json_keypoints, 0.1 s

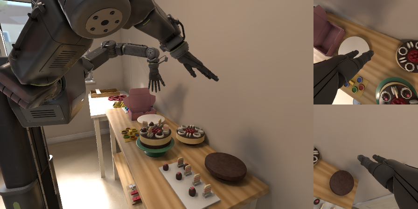R 551 -142 402, 0 0 -100, 100 0 0, 41, tips 58 74 73, 29 122 79, 5 132 82, -19 122 81, -41 103 70. L 509 253 334, -6 -66 -75, -16 -74 66, 41, tips 58 -74 73, 28 -123 79, 5 -132 82, -19 -124 78, -41 -103 70. Base. Camera 316 -666 486, 19 94 -27, 98 -20 0
{"right": {"points": [551.2, -141.8, 521.9, 520.6, -141.6, 401.9, 581.4, -141.6, 401.8], "thumb": [57.7, 73.9, 73.1], "index": [28.8, 122.5, 78.7], "middle": [5.0, 132.1, 81.8], "ring": [-18.7, 122.3, 81.2], "little": [-41.3, 103.1, 70.1]}, "left": {"points": [516.5, 331.4, 424.8, 504.3, 230.3, 354.4, 514.2, 275.1, 314.6], "thumb": [57.9, -73.8, 73.0], "index": [28.3, -122.6, 78.5], "middle": [5.1, -131.6, 82.2], "ring": [-19.4, -124.4, 78.4], "little": [-41.3, -103.2, 70.0]}, "base": [0.0, 0.0, 0.000]}

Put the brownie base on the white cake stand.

{"right": {"points": [551.0, -142.1, 521.8, 520.5, -141.9, 401.8, 581.4, -141.9, 401.8], "thumb": [57.9, 74.1, 73.3], "index": [28.7, 122.7, 78.7], "middle": [5.2, 132.4, 82.1], "ring": [-18.9, 124.0, 78.6], "little": [-41.6, 103.6, 69.4]}, "left": {"points": [509.5, 339.5, 409.5, 506.9, 233.9, 344.9, 508.9, 277.4, 302.4], "thumb": [58.4, -73.1, 73.1], "index": [28.4, -122.8, 78.5], "middle": [5.1, -131.3, 82.5], "ring": [-19.5, -124.0, 78.8], "little": [-41.6, -103.6, 69.4]}}
